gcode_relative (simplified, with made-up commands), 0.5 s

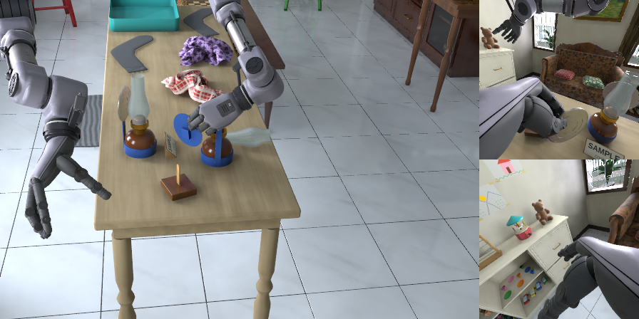R 521 -189 266, 70 36 -62, 32 -93 -17, 96, tips 15 -12 123, 26 105 124, 5 106 125, -16 106 122, -40 102 103. L 109 179 158, -59 -34 -73, -43 90 -6, 0, tips 15 -38 124, 21 -52 125, 5 -50 125, -12 -42 57, -28 -40 51. Base. Camera 1334 -275 889, -76 37 -54, 40 91 6

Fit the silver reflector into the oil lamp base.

T2 G91 G1 X-21.8 Y70.5 Z52.0 A-0.2 B1.4 C28.0 S0.0
